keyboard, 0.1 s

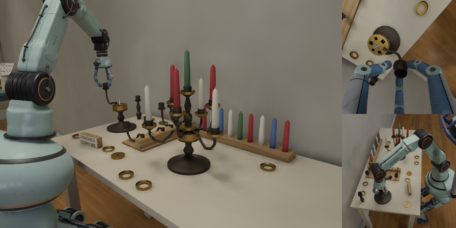R -366 211 1431, 3 100 -2, -78 4 62, 38, tips 0 -27 146, 24 15 147, -22 14 146. Base. Camera 1172, -1 26 96, 100 3 0

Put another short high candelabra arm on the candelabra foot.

> z6 thumb 0 -3 0 index 1 1 0 middle -2 0 0
